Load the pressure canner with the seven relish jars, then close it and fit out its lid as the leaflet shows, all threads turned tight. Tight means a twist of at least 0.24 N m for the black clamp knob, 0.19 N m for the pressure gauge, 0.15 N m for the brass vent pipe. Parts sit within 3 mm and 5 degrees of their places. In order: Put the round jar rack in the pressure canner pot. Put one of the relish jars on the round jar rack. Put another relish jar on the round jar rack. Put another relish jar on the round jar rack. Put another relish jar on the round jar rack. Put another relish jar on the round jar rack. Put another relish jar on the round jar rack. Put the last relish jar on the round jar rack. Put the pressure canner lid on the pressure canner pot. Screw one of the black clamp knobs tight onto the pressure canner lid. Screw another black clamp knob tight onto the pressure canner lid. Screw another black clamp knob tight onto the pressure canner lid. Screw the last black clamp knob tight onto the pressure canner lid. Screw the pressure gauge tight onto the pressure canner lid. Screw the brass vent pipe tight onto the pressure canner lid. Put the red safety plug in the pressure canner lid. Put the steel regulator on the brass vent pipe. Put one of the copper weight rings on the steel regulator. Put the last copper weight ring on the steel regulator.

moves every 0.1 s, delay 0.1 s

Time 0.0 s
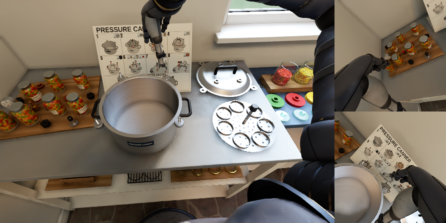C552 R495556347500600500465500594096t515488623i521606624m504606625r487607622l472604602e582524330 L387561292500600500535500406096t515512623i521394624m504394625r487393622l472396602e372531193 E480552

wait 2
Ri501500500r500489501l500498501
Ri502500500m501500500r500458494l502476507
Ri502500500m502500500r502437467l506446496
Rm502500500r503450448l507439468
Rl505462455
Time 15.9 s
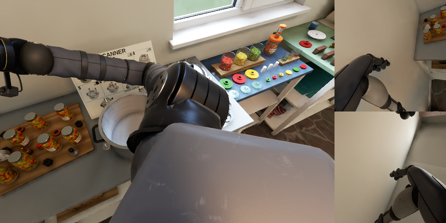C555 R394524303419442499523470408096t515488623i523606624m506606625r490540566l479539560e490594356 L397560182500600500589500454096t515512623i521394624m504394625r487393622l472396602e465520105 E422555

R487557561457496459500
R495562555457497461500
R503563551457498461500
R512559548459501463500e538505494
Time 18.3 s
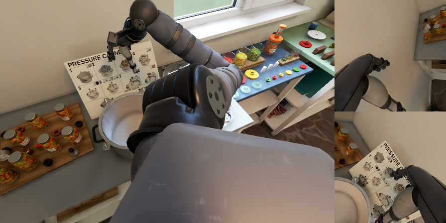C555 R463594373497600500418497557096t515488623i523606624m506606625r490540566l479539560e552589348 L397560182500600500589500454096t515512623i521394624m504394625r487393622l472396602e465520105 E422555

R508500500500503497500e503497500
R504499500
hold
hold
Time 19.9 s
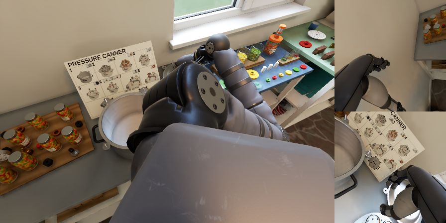C555 R526623379500600499426500567043t515517625i524575626m506575625r490540566l479539560e574600296 L397560182500600500589500454096t515512623i521394624m504394625r487393622l472396602e465520105 E422555

R562529505500503500500t500502500i500499500m500499500r499500500
R561529506500503499500t500510498i499495499m500495499r500500499l500500499
R558528506500503499500t500498500i500501500m500502500r500500501l500500501
R552525505
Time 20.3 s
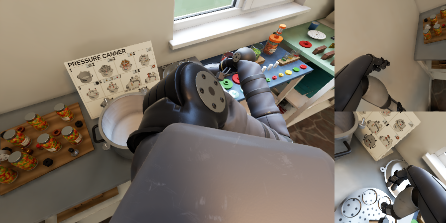C555 R549634381500600499428500570033t515524624i523572625m506571625r490540566l479539559e575599290 L397560182500600500589500454096t515512623i521394624m504394625r487393622l472396602e465520105 E422555

R539520503500502499500
R524514502
R511507501i500501500l500500499
Rt500499500r500500499
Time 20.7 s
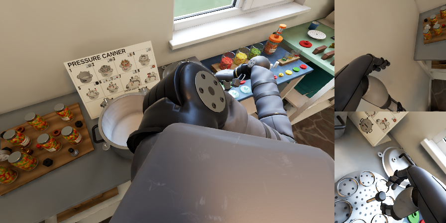C555 R563642382500600499430501571039t515520624i524574625m506574625r490540567l478539560e575599290 L397560182500600500589500454096t515512623i521394624m504394625r487393622l472396602e465520105 E422555

R499500500
hold
hold
hold
R498510501
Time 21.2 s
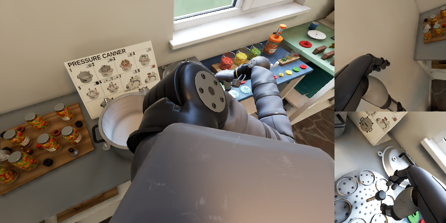C555 R563642382501600499430501571040t515519624i524574625m506574625r490540566l478539559e575599290 L397560182500600500589500454096t515512623i521394624m504394625r487393622l472396602e465520105 E422555

R495520502
R495523502
R498520501
R500513500
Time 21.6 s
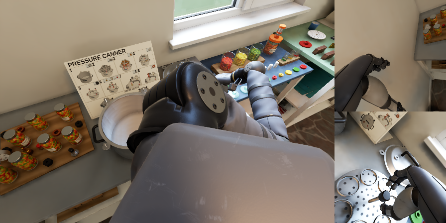C555 R562649383501600499430501571040t515519624i524574625m506574625r490540566l478539559e573602290 L397560182500600500589500454096t515512623i521394624m504394625r487393622l472396602e465520105 E422555

hold
hold
hold
Rt500504500i500496500m500497500
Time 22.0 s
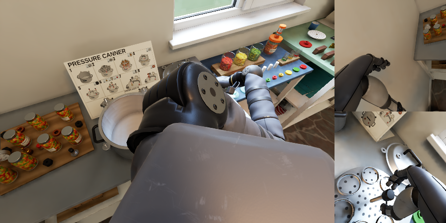C555 R562651383501600499430501571040t515519624i524574625m506574625r490540566l478539559e572602290 L397560182500600500589500454096t515512623i521394624m504394625r487393622l472396602e465520105 E422555

Rt500505500m500496500
Ri500496500m500496500
Rt500504500i500496500m500496500
Rt500503500i500496500m500496500
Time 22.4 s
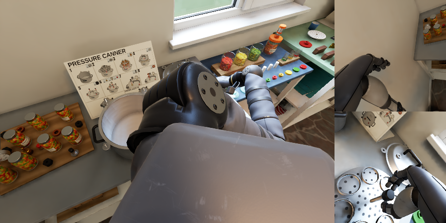C555 R562651383501600499430501571031t515524624i524570625m506570625r490540566l478539559e573602290 L397560182500600500589500454096t515512623i521394624m504394625r487393622l472396602e465520105 E422555

Rt500503500i500496500m500496500
Rt500504500i500496500m500496500
Rt500504500i500496500m500496500
Rt500499500i500496500m500496500
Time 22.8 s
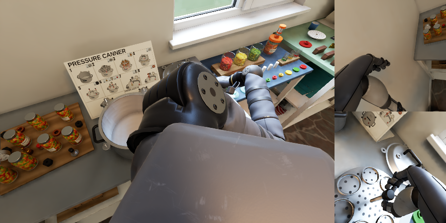C555 R562651383501600499430501571022t515527624i524565625m506564625r490540566l478539559e573602290 L397560182500600500589500454096t515512623i521394624m504394625r487393622l472396602e465520105 E422555

Ri500501500m500496500
Rt500506499i500498500m500499500
Rt501516496i499493498m500495497r500501498l501500498
Rt501520494i499491497m500493496r500500497
Rt501515496i499493498m500494497r500500497l501501497
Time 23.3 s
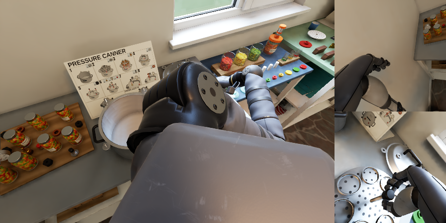C555 R562651383501600499430501571019t515529624i524563625m506563625r490540565l479539558e573602290 L397560182500600500589500454096t515512623i521394624m504394625r487393622l472396602e465520105 E422555

R500498501t501516495i498492497m500492497r500500497
R500489501t501517495r500500497l501500498
R500476500r500500497l500500498
R498457500501499500500t502520494i499490497m499491496r500500497l500500498e506493501
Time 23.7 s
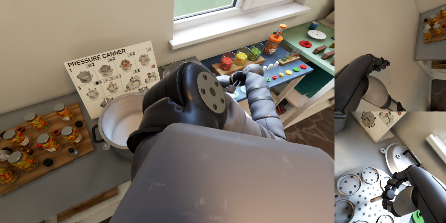C555 R562647383501600499430501571019t515529624i523563625m506563625r490540561l479540555e574601290 L397560182500600500589500454096t515512623i521394624m504394625r487393622l472396602e465520104 E422555

R495442499501498500500t502522492i499489496m499490495l500500498e499501508
R487435497500494500500t502524492i498488496m500489495r500501497l500501498e495506516
R477438495499489500500i498487496m500488495l500501498e496503522
R461449492499482500500e500497523
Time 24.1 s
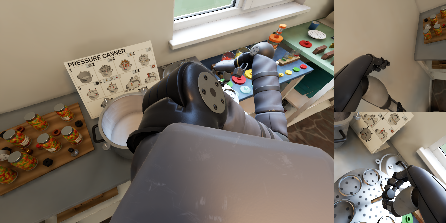C555 R557622382501600500424501565018t515530624i524563625m506563625r490541557l479541552e573602296 L397560182500600500589500454096t515512623i521394624m504394625r487393622l472396602e465520105 E422555

R448461489499475501500t502524491r499501499l500501499
R440471487499470501500
R438475486499469500500e504488529
R436477485499468500500i497488496r500502499e502487533
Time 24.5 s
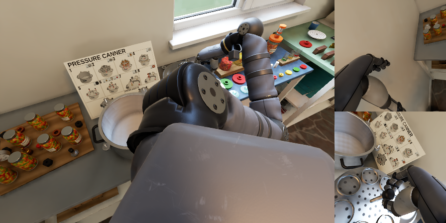C555 R537610377501600499407501536017t515530624i525562625m506563625r490542557l478542551e573599303 L397560182500600500589500454096t515512623i521394624m504394625r487393622l472396602e465520105 E422555

R435478485499468501500
R435478484499468501500
R436479483500468501500
R437480479500468501500
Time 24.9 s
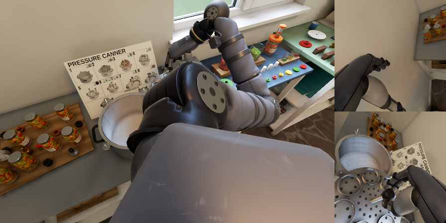C555 R507601370502600500401502484017t515530624i524563625m506563625r490543556l478542551e570593324 L397560182500600500589500454096t515512623i521394624m504394625r487393622l472396602e465520105 E422555

R438482473499468501500
R440484467499468501500
R443487464500468501500
R447493463500469501500
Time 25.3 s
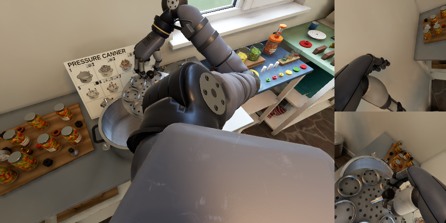C555 R482595357502600500419502441017t515530624i524563625m506563625r490543556l478542551e558586344 L397560182500600500589500454096t515512623i521394624m504394625r487393622l472396602e465520105 E422555

R453502466499473501500e471477535
R466521475499480501500e481487520
R479537484500488501500e491502505
R491537492500495501500
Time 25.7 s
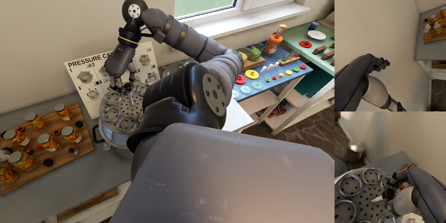C555 R468601346502600500440502420017t515530624i524563625m506563625r490543556l478542551e551581354 L397560182500600500589500454096t515512623i521394624m504394625r487393622l472396602e465520105 E422555

R497527497
R500514499
R500504499500500501500
hold
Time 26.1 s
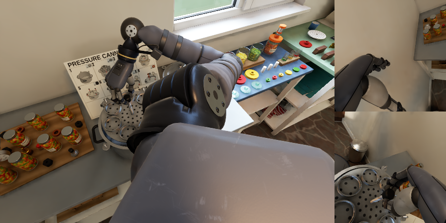C555 R466611345502600500442501419017t515530624i524563625m506563625r490543556l478542551e550583352 L397560182500600500589500454096t515512623i521394624m504394625r487393622l472396602e465520105 E422555

hold
R500498500
hold
hold
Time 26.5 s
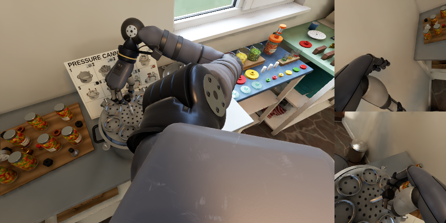C555 R466611345501600500442501418017t515530624i524563625m506563625r490543556l478542551e550584352 L397560182500600500589500454096t515512623i521394624m504394625r487393622l472396602e465520105 E422555

R500503499499500500500
R500508499498501501500
R500512499498501501500
R500513499
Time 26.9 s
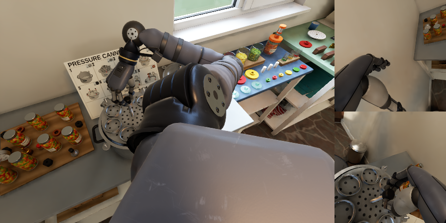C555 R466613345501600498441499419017t515530624i524563625m506563625r490543556l478542551e551584351 L397560182500600500589500454096t515512623i521394624m504394625r487393622l472396602e465520105 E422555

R500518500
R501525500t504524491i497487495
R501530499
R500533499e503504496
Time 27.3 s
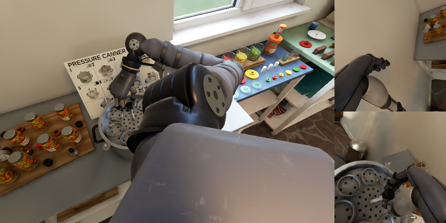C555 R466625345501600498441499419017t515530624i523563625m506563625r490543556l478542551e552588348 L397560182500600500589500454096t515512623i521394624m504394625r487393622l472396602e465520105 E422555

R500533499
R501533499
R500532500
R500530499500500500500
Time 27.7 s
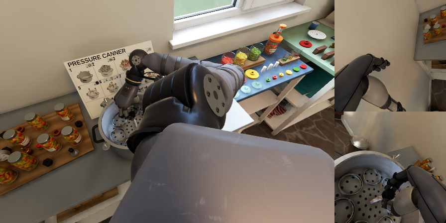C555 R466640345501600498441499419017t516530624i523563625m506562625r490543556l478542551e552590347 L397559182500600500589500454096t515512623i521394624m504394625r487393622l472396602e465520105 E422555

R500524499
R500516499
R500507500t501524492
hold
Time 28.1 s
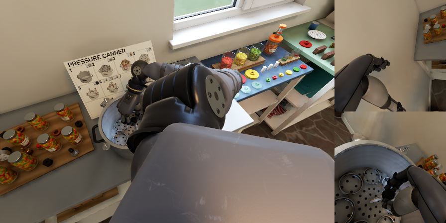C555 R466648344501600498441499419017t516530624i523563625m506562625r490543556l478542551e552592346 L397559182500600500589500454096t515512623i521394624m504394625r487393622l472396602e465520105 E422555

hold
hold
R501498499
hold
R500500499500499499500
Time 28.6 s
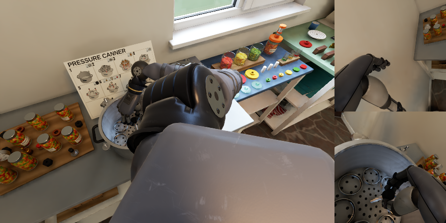C555 R466648344501600498441499419018t515530624i523563625m506562625r490543556l478542551e552592345 L397560182500600500589500454096t515512623i521394624m504394625r487393622l472396602e465520105 E422555

R500502499501497498500
R499503500
R499503500500499499500
R500502499
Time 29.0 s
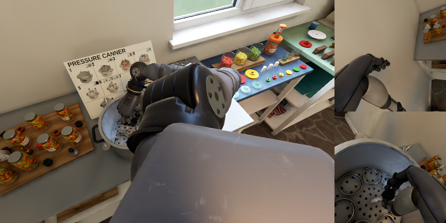C555 R466649344503600499444501417018t515530624i523563625m506562625r490543556l478542551e550592347 L397560182500600500589500454096t515512623i521394624m504394625r487393622l472396602e465520105 E422555

hold
hold
R501501500t501513496i499494498m500494498
Rt501500500i500500501m500499500
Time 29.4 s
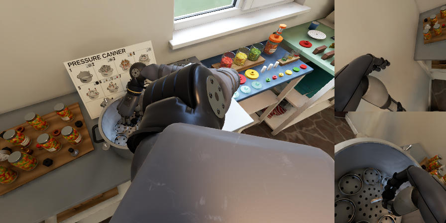C555 R466650344503600499444500417018t515530624i523563625m505563625r490543556l478542551e550592347 L397560182500600500589500454096t515512623i521394624m504394625r487393622l472396602e465520105 E422555

Rt500498500i500501500m500501500
Rt500497500i500502500m500503500
Rt500497500i500504500m500504500
Rt500493500i500508500m500508500r500499502l500499501
Rt500492500i500509500m500509500r500496504l500500503
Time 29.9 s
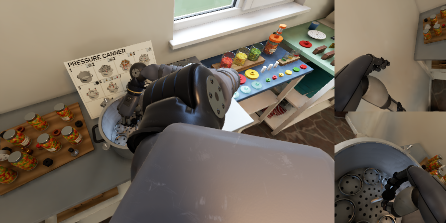C555 R466650344503600499444500417024t515526625i523566626m505566625r490543556l478542551e550592347 L397560182500600500589500454096t515512623i521394624m504394625r487393622l472396602e465520105 E422555

Rt500494500i500506500m501506500r500499505l500499503
Rr500499503l501497504
Rr500500502l501498505
Rr500500502
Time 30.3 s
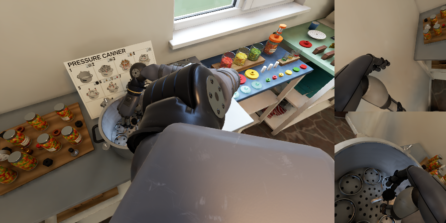C555 R466650344503600499444500417040t515519625i523574626m506574625r490541561l478540555e550592347 L397560182500600500589500454096t515512623i521394624m504394625r487393622l472396602e465520105 E422555

Rr500500502
Rr500500502l500500502
Rt500501500r500500502
Rr500500502
R499494500t500493500i500508500m500508500r500500502
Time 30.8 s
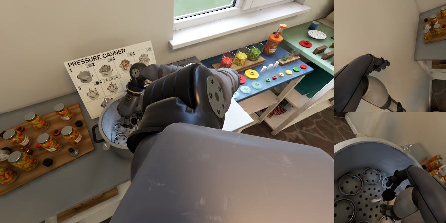C555 R466650344503600499444500417040t515519625i523574626m506574625r490541564l478539560e550592347 L397560182500600500589500454096t515512623i521394624m504394625r487393622l472396602e465520105 E422555

R499485500t500491500i500509500m500510500
R492474499
R480465497m500503500
R463468495
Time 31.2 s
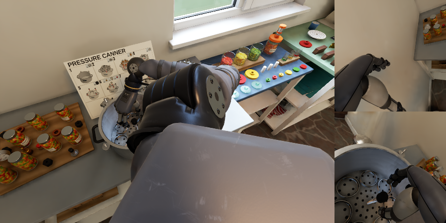C555 R463642344503600499444500417057t515511625i523583626m506583625r490541566l478539560e549591348 L397559182500600500589500454096t515512623i521394624m504394625r487393622l472396602e465520105 E422555

R447482492500499501500
R439494492
R440499492
R442501492
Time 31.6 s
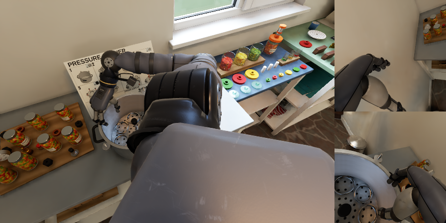C555 R442635341503600499445501417058t515510625i523583626m506583625r490541566l478539560e532587359 L397560182500600500589500454096t515512623i521394624m504394625r487393622l472396602e465520105 E422555

R440502490
R437502489500500502500
R435502489
R436504489501500502500
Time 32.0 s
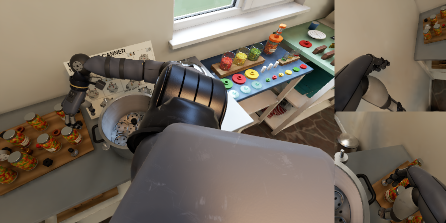C555 R416636337502600499444500417058t515510625i523583626m506583625r490541566l478539560e507594358 L397559182500600500589500454096t515512623i521394624m504394625r487393622l472396602e465520105 E422555

R443511490
R456517492
R476521495
R492519498
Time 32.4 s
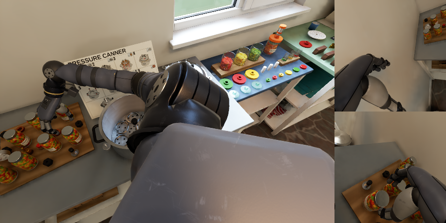C555 R395641333501600499444500417058t515510625i523583626m506583625r490541566l478539560e484599350 L397560182500600500589500454096t515512623i521394624m504394625r487393622l472396602e465520105 E422555

R500512500
hold
hold
hold
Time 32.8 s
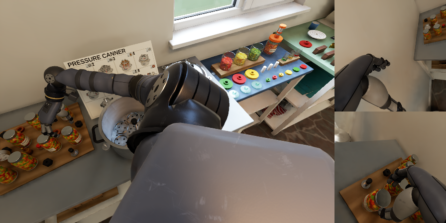C555 R394645333501600499444500417058t515510625i523583626m506583625r490541566l478539560e482600347 L397559182500600500589500454096t515512623i521394624m504394625r487393622l472396602e465520105 E422555

E505500
E524500
E555500
E588500
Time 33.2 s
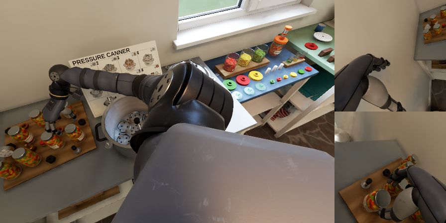C555 R399645339501600500440500420058t515510625i523583626m506583625r490541566l478539560e487600348 L395560187500600500586500449096t515512623i521394624m504394625r487393622l472396602e459520107 E425555

E611500
E617500
E602500
E570500
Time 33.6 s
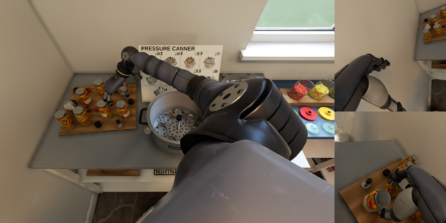C555 R462645376500600499409500458058t515510625i523583626m506583625r490541566l478539560e544600342 L386560245500600500552500414096t515512623i521394624m504394625r487393622l472396602e404520144 E453555

hold
hold
hold
hold
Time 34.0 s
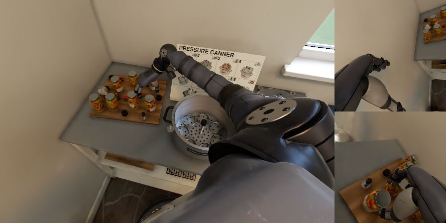C555 R480645380500600499405500470058t515510625i523583626m506583625r490541566l478539560e558600336 L389560260500600500540500408096t515512623i521394624m504394625r487393622l472396602e393520157 E461555

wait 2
R499507501
R499514502
R499518502
R500516501
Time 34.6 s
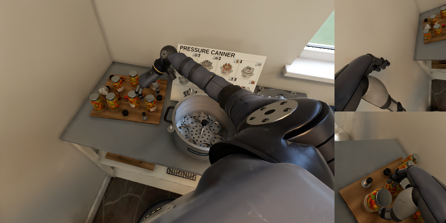C555 R480648380500600499405500470058t515510625i523583626m506583625r490541566l478539560e557601335 L389560260500600500540500408096t515512623i521394624m504394625r487393622l472396602e393520157 E461555

R500510500
hold
hold
hold
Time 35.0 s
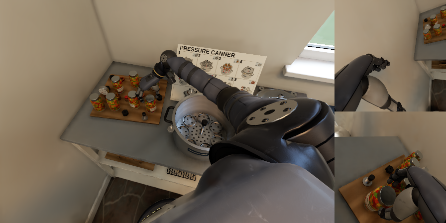C555 R480652381500600499405500470058t515510625i523583626m506583625r490541566l478539560e556602335 L389560260500600500540500408096t515512623i521394624m504394625r487393622l472396602e393520157 E461555

Rt500505500i500495500m500495500
hold
Rt500505500i500495500m500495500
Rt500504500i500495500m500495500
Rt500504500i500495500m500495500
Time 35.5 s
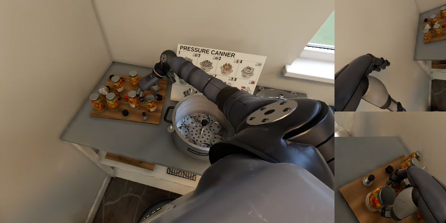C555 R480652381500600499405500470048t515515625i523578626m506578625r490541566l478539560e556602335 L389560260500600500540500408096t515512623i521394624m504394625r487393622l472396602e393520157 E461555

Rt500499500i500494500m500495500
R500500500i500494500m500495500
Ri500499500m500495500
Rt500507499i500497499m500498499
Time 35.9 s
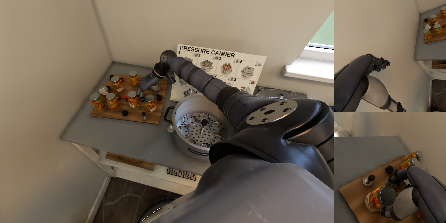C555 R480652381500600499405500470043t515515625i524572626m506573626r490541566l478539560e556602335 L389560260500600500540500408096t515512623i521394624m504394625r487393622l472396602e393520157 E461555

Rt501518497i499494498m500496498r500500498l501501498
Rt502526494i499489497m499491496r500500497
Rt502526494i499488497m499489496l501500497
R500494500i499486497m500488496r500500497l501500497
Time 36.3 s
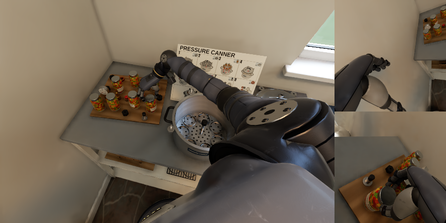C555 R480652381500600499405500470039t515518624i524572625m506572625r490541564l479540558e556602335 L389560260500600500540500408096t515512623i521394624m504394625r487393622l472396602e393520157 E461555

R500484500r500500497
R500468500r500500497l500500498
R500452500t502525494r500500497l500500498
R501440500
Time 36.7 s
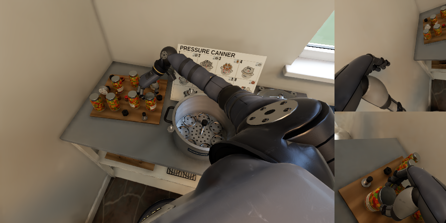C555 R481644380500600499405500470038t515518624i524571625m507571625r490541560l479540555e558599336 L389560260500600500540500408096t515512623i521394624m504394625r487393622l472396602e393520157 E461555

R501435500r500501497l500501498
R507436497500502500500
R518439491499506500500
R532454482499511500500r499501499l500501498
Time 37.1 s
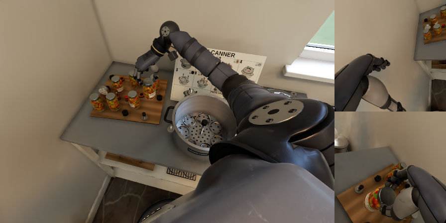C555 R483617380500600500404500472038t515518624i525571625m507571625r490541557l479540553e563591341 L389560260500600500540500408096t515512623i521394624m504394625r487393622l472396602e393520157 E461555

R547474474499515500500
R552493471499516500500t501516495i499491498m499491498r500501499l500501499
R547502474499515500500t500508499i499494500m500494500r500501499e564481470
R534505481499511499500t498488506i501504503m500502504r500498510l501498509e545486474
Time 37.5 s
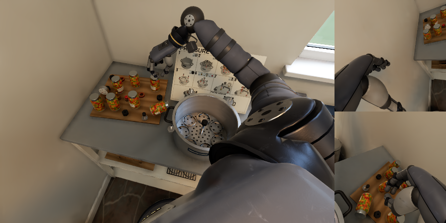C555 R501607370499600499400499493000t517544618i523556622m506558621r490542556l478542551e589585331 L389559260500600500540500408096t515512623i521394624m504394625r487393622l472396602e393520158 E461555

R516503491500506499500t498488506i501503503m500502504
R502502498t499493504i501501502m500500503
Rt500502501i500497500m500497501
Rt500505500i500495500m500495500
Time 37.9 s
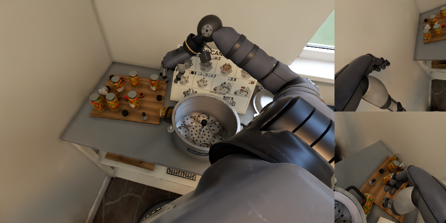C555 R507609366500600500400500501009t515534624i524558626m506558625r490540566l479539560e594584328 L389560260500600500540500408096t515512623i521394624m504394625r487393622l472396602e393520157 E461555

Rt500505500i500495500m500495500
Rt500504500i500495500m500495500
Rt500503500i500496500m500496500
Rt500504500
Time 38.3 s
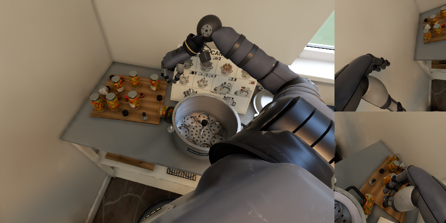C555 R507609366500600499400500501000t515539624i524553626m506553625r490540566l479539560e594584328 L389560260500600500540500408096t515512623i521394624m504394625r487393622l472396602e393520157 E461555

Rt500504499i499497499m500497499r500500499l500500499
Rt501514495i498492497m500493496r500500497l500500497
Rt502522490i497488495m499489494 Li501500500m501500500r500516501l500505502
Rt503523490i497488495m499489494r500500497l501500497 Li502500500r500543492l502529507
